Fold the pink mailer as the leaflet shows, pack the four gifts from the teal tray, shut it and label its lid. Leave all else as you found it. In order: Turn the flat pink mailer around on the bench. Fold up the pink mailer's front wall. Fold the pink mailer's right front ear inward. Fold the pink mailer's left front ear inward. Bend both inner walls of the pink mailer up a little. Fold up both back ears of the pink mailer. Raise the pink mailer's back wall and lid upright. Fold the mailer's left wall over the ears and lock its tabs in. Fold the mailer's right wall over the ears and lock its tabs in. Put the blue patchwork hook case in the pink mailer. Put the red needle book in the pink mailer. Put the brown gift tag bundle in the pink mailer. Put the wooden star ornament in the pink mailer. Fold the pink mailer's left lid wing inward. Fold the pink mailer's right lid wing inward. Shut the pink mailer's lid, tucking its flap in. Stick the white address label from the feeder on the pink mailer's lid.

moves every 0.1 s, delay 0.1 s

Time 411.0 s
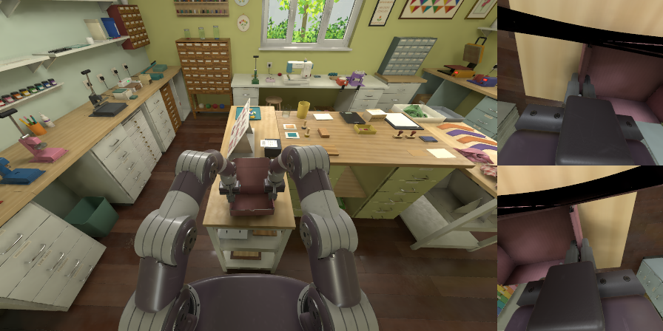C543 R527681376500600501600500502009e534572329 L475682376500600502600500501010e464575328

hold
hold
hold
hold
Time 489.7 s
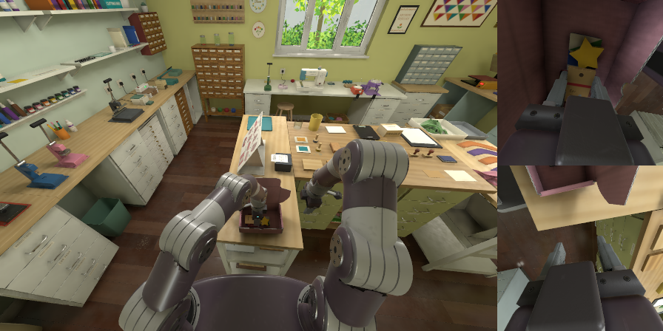C544 R563668358501599517504483598064e553554308 L508706360500600500496500400047e485594323

L499499499500500500512
hold
L499499499
L499496499
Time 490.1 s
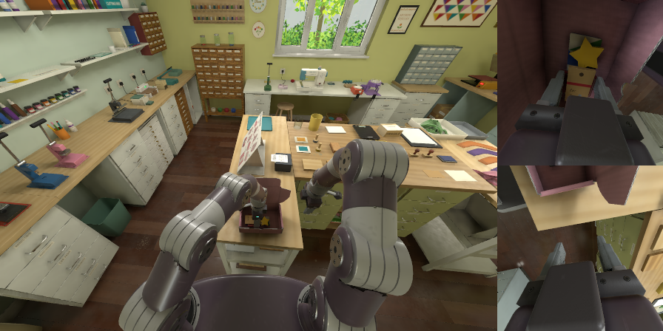C544 R563668358501599517504483598064e553554308 L508706360500600500496500400059e485594323

L498477499
L495455499500500500504
L481451499501500500500
R497497500501500500482 L465457499502500500497
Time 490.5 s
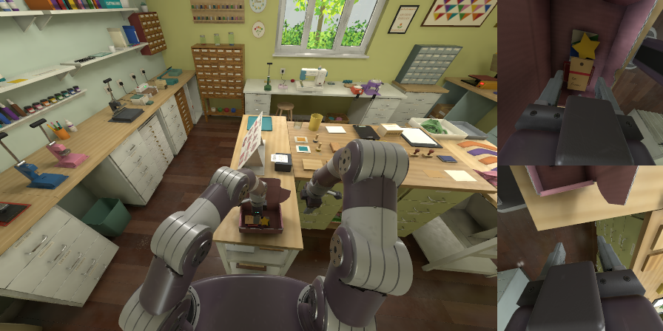C544 R563668358500599517504483598064e553554308 L506694360500600501496501400063e483586321

R487483513 L453464500
R475467527 L448470501501500500500
R469459533 L447471501502500500500
R468459533 L450472502502500500500
